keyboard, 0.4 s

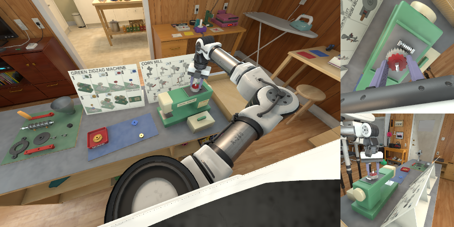R 153 444 545, -1 100 0, 93 1 -37, 41. Base. Camera 672, 0 80 60, 100 0 0

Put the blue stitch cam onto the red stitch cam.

> r2 z15
